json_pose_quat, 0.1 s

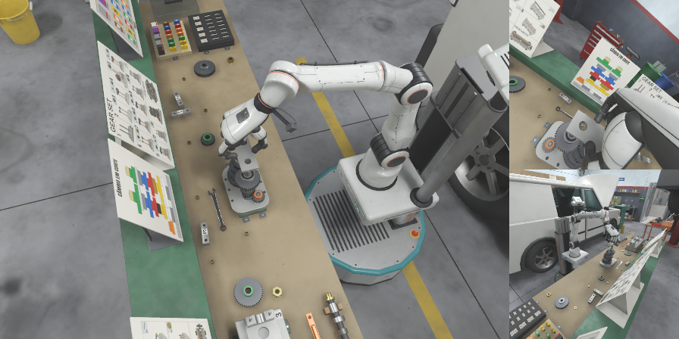R 623 -3 1065, -7 0 -100, 100 -1 -7, 27, tips 22 33 160, 23 99 160, 9 64 89, -15 60 79, -31 60 73. Base. Camera 790 641 2060, -15 -50 -85, -96 28 1
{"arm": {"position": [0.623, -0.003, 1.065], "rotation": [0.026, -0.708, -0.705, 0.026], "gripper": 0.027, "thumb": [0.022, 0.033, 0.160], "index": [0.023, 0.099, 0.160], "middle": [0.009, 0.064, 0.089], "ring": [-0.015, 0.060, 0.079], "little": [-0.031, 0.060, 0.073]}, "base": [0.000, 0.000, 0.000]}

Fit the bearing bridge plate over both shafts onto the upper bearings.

{"arm": {"position": [0.624, -0.005, 1.059], "rotation": [0.048, -0.711, -0.700, 0.048], "gripper": 0.012, "thumb": [0.024, 0.053, 0.152], "index": [0.025, 0.084, 0.155], "middle": [0.009, 0.063, 0.090], "ring": [-0.014, 0.060, 0.079], "little": [-0.030, 0.059, 0.073]}}
